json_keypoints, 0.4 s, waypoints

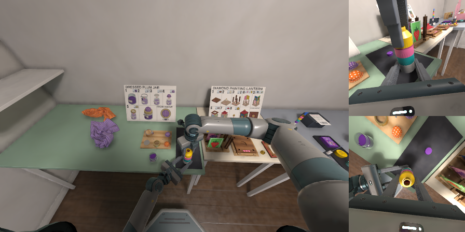R 467 -76 108, 0 0 -100, 48 -88 0, 51. L 466 -74 19, 67 -67 -31, -71 -71 0, 50. Base. Camera 135 0 747, 70 1 -71, 1 -100 0
{"right": {"points": [467.1, -75.6, 227.8, 450.4, -44.4, 107.7, 484.2, -107.0, 107.8]}, "left": {"points": [385.5, 6.2, 56.2, 441.4, -99.2, 18.9, 491.0, -49.5, 18.8]}, "base": [0.0, 0.0, 0.000]}

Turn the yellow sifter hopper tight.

{"right": {"points": [467.6, -75.5, 227.6, 482.8, -45.4, 107.5, 451.8, -106.0, 107.7]}, "left": {"points": [385.2, 6.5, 55.6, 444.5, -95.8, 18.8, 487.6, -52.6, 18.7]}, "base": [-0.1, -0.2, 0.000]}
